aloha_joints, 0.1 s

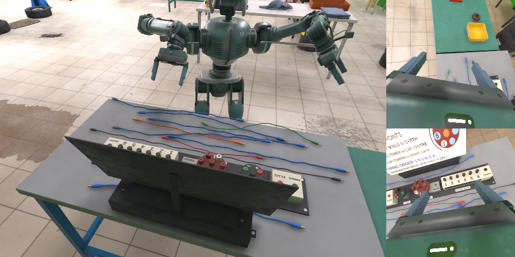R joints 129 49 -114 89 76 -74 -120, 609 -342 343, 65 -27 -71, -36 -93 2, 110. L joints 127 35 -118 72 74 -90 -96, 617 377 351, 41 58 -71, 82 -57 1, 110. Torso joints 433. Base. Camera 1428 -283 779, -76 4 -65, 5 100 1
[2.214, 0.619, -2.060, 1.261, 1.297, -1.570, -1.678, 1.00, 2.251, 0.849, -1.984, 1.556, 1.324, -1.298, -2.086, 1.00, 0.433, 0.000, 0.000, 0.000]

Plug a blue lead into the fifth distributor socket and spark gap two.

[2.206, 0.609, -2.060, 1.246, 1.298, -1.566, -1.683, 1.00, 2.243, 0.845, -1.985, 1.543, 1.325, -1.291, -2.092, 1.00, 0.433, 0.010, -0.001, -0.012]
